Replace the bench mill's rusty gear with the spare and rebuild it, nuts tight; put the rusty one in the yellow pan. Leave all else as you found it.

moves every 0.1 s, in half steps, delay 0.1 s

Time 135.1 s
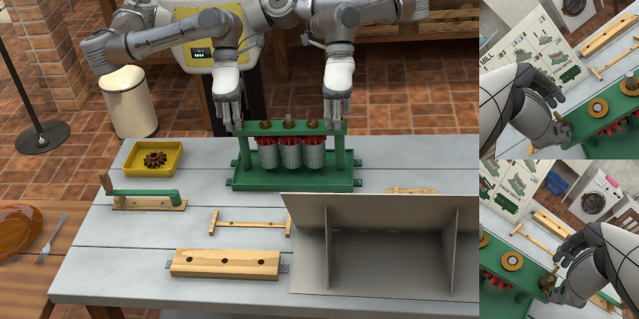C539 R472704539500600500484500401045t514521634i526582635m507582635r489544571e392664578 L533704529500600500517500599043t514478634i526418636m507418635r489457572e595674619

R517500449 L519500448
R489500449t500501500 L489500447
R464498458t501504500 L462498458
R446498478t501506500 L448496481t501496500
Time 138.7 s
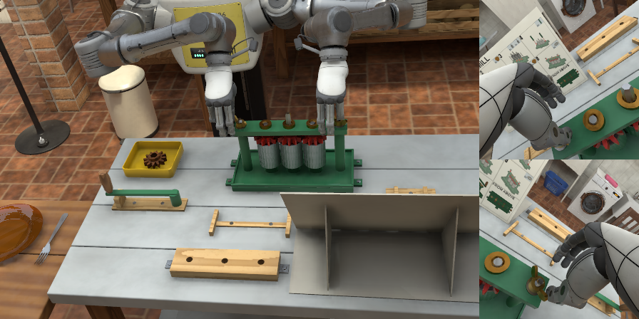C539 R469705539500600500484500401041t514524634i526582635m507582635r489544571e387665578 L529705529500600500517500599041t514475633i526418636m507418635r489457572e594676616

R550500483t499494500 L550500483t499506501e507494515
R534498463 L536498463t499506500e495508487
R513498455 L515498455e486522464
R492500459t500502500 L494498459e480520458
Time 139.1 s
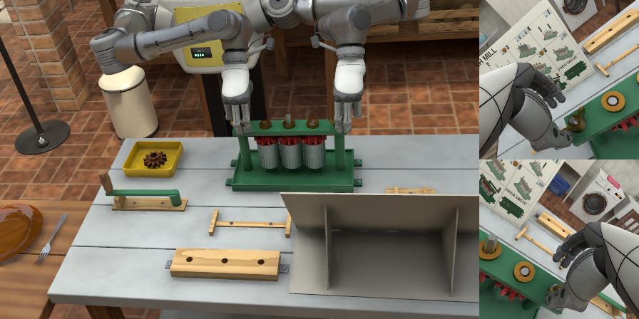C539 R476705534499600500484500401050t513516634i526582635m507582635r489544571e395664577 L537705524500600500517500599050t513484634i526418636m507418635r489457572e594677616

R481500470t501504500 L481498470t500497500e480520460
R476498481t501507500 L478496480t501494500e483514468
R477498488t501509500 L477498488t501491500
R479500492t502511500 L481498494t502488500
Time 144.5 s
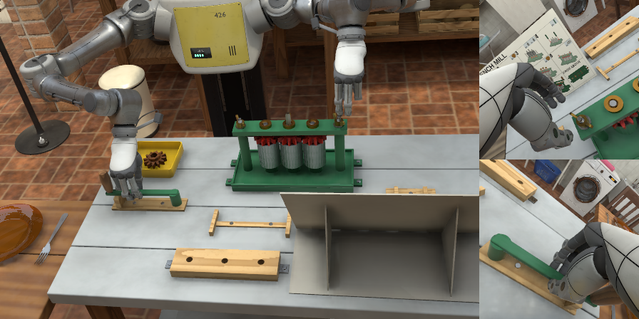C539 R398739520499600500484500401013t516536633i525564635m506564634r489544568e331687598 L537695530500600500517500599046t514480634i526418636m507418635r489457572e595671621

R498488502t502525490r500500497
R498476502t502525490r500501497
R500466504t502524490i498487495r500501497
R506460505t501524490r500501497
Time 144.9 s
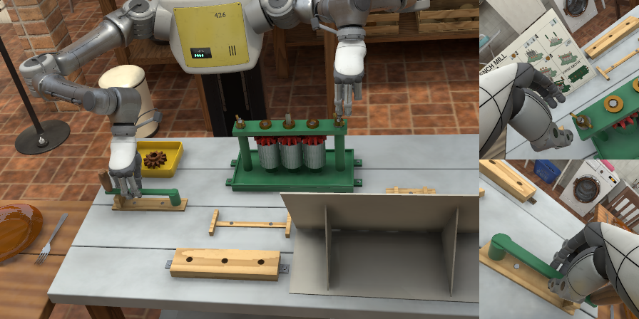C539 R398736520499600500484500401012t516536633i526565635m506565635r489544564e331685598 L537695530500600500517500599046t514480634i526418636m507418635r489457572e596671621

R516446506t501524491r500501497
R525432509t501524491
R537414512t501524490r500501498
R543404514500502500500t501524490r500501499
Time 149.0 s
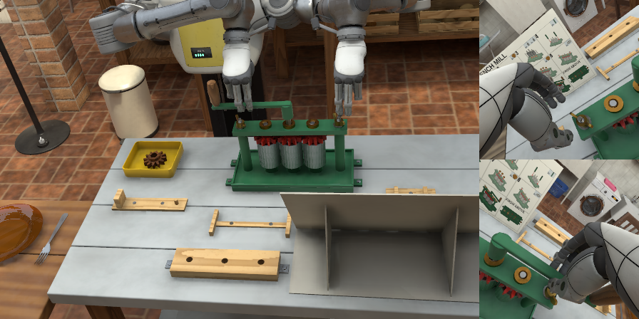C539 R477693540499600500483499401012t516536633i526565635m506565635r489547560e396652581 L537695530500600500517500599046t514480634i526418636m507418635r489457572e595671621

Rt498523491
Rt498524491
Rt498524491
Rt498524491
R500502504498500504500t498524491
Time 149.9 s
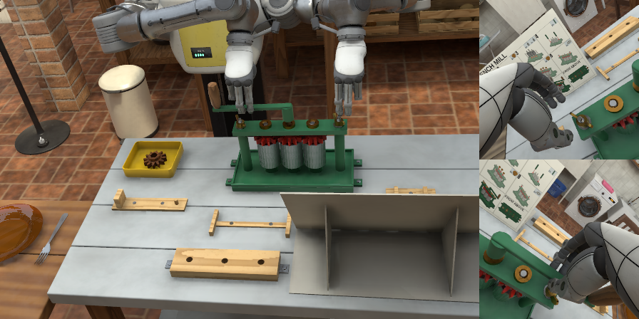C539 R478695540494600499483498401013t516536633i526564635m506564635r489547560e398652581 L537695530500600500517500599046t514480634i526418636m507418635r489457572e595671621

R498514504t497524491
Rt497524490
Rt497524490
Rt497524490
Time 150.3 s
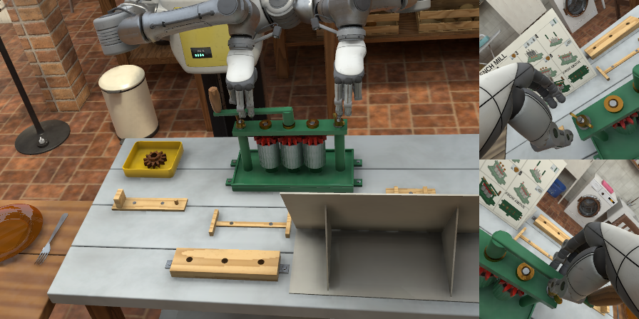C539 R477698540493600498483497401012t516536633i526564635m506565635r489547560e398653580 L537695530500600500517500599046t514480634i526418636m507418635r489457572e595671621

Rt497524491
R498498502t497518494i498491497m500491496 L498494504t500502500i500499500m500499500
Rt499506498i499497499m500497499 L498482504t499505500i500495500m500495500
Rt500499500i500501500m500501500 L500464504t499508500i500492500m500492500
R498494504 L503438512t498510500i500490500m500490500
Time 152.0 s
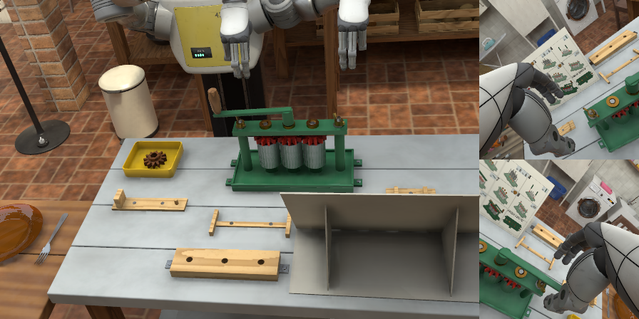C539 R479670552499600500483500401067t512509634i526592635m507592635r489543571e398633590 L541669542500600500517500599069t512492634i526407636m507407635r489457572e596661626

R498494504
hold
hold
hold
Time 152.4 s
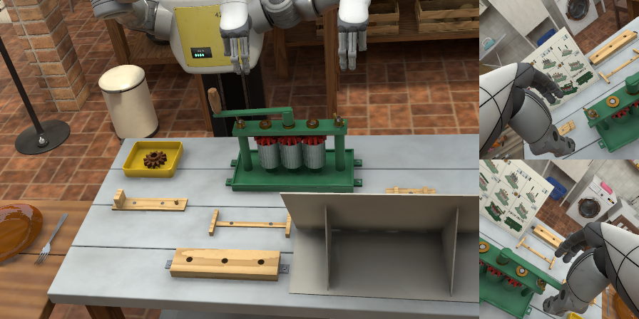C539 R479669552500600500483500401070t512508634i526594635m507593635r489543572e398632590 L541669542500600500517500599069t512492634i526407636m507407635r489457572e596661626

hold
hold
hold
hold
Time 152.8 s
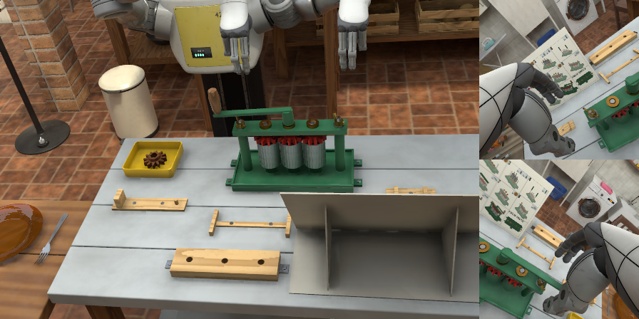C539 R480669552500600500483500401070t512508634i526594635m507593635r489543572e398632590 L541669542500600500517500599069t512492634i526407636m507407635r489457572e596661626

hold
hold
hold
hold
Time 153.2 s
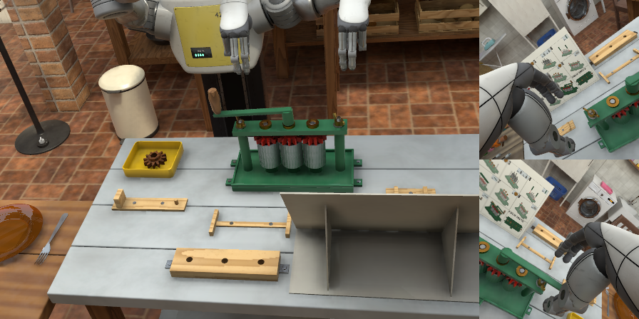C539 R480669552500600500483500401070t512508634i526594635m507593635r489543572e398632590 L541669542500600500517500599069t512492634i526407636m507407635r489457572e596661626

done
